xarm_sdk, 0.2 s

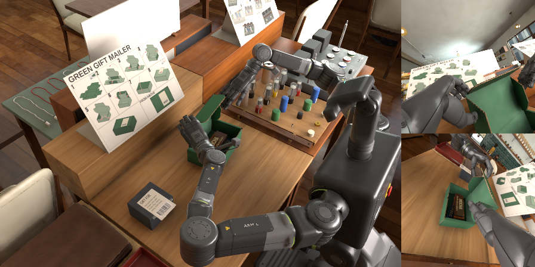R 566 -199 931, 0 0 -100, 27 96 0, 28, tips 56 104 74, 27 144 97, 5 151 105, -17 145 98, -40 123 85. L 598 82 976, 60 -52 -61, -67 8 -74, 43, tips 15 -18 125, 21 -77 125, 4 -75 125, -12 -76 122, -27 -78 109. Base. Camera 24 801 1858, 43 -57 -70, -80 -61 0
right.set_servo_cartesian([566.3, -199.2, 931.4, 180.0, 0.1, 164.4])
right.set_gripper_position(252)
right.move_thumb(55.9, 104.0, 74.2)
right.move_index(26.9, 143.6, 96.6)
right.move_middle(5.3, 151.3, 104.9)
right.move_ring(-17.4, 144.6, 97.7)
right.move_little(-39.9, 123.2, 85.1)
left.set_servo_cartesian([598.1, 81.8, 976.3, -129.5, -17.7, -117.2])
left.set_gripper_position(383)
left.move_thumb(14.7, -17.8, 124.6)
left.move_index(20.6, -76.9, 125.3)
left.move_middle(4.3, -75.2, 124.9)
left.move_ring(-12.1, -76.2, 121.7)
left.move_little(-27.5, -78.3, 109.2)
base.move(0.0, 0.0, 0.0)

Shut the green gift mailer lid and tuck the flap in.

right.set_servo_cartesian([557.9, -206.5, 920.2, 180.0, 0.0, 166.8])
right.set_gripper_position(253)
right.move_thumb(55.6, 104.2, 74.0)
right.move_index(27.7, 143.9, 96.2)
right.move_middle(3.3, 154.2, 100.9)
right.move_little(-39.8, 122.6, 85.6)
left.set_servo_cartesian([574.1, 77.8, 966.5, -122.1, -13.7, -121.2])
left.set_gripper_position(357)
left.move_thumb(17.5, -18.7, 123.8)
left.move_index(20.3, -72.4, 124.8)
left.move_middle(4.1, -74.7, 124.8)
left.move_ring(-12.0, -75.6, 121.8)
left.move_little(-27.9, -77.7, 109.2)
